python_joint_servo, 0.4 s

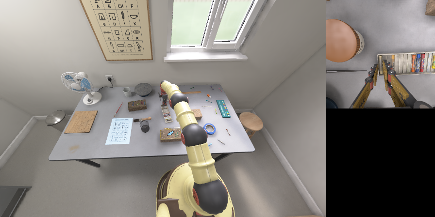R joints -10 70 13 38 1 59 -91, 835 138 38, -1 1 -100, -98 -18 1, 15. Torso joints 249. Base. Head -3 53. Camera 57 190 992, 60 -3 -80, -5 -100 0
arm.servo_j([-0.166, 1.223, 0.227, 0.667, 0.010, 1.024, -1.590])
arm.gripper.move(0.015)
torso.move(0.249)
base.move(0.000, 0.000, 0.000)
head.move(-0.050, 0.921)

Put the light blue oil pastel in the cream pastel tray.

arm.servo_j([-0.156, 1.103, 0.291, 0.777, 0.007, 0.965, -1.604])
arm.gripper.move(0.030)
